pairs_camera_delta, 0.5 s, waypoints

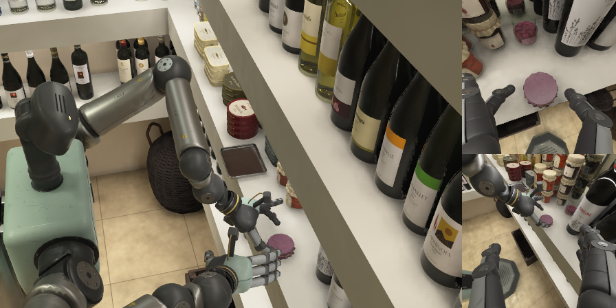R 24 226 1197, 26 -8 96, 96 8 -26, 126, tips 0 -75 145, 23 74 147, 0 74 147, -23 74 147. L 112 211 1447, 71 55 43, -10 69 -71, 84, tips 0 53 145, 23 -101 131, 0 -48 147, -23 -101 131. Camera 1148, 2 -76 -65

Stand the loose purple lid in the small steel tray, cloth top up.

R: position x=-1 y=+0 z=+0 rotation rx=+0.0 ry=+0.0 rz=+0.0 | L: position x=+12 y=+18 z=+17 rotation rx=-0.1 ry=+0.2 rz=-0.1 grip=+8 thumb thumb_x=+0 thumb_y=+3 thumb_z=+0 index index_x=+0 index_y=-3 index_z=-3 middle middle_x=+0 middle_y=-5 middle_z=+0 ring ring_x=+0 ring_y=-3 ring_z=-3
